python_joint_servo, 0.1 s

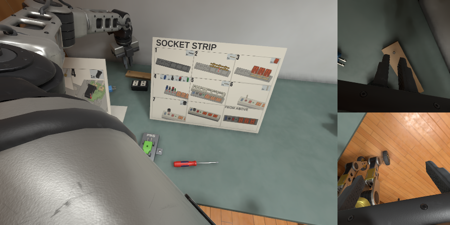R joints 27 105 -4 129 -65 99 -143, 270 -354 1140, 0 0 -100, 0 -100 0, 110. L joints 66 70 -88 47 -88 66 60, 402 649 864, 1 12 -99, 99 -13 0, 16. Torso joints 466. Base. Head 46 53. Camera 92 53 1331, 42 43 -80, 72 -70 0
right.servo_j([0.471, 1.827, -0.072, 2.256, -1.129, 1.731, -2.491])
right.gripper.move(0.110)
left.servo_j([1.153, 1.216, -1.539, 0.816, -1.534, 1.155, 1.052])
left.gripper.move(0.016)
torso.move(0.466)
base.move(0.000, 0.000, 0.000)
head.move(0.798, 0.920)

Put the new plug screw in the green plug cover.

right.servo_j([0.469, 1.827, -0.070, 2.255, -1.129, 1.731, -2.490])
left.servo_j([1.123, 1.186, -1.538, 0.770, -1.516, 1.127, 1.033])
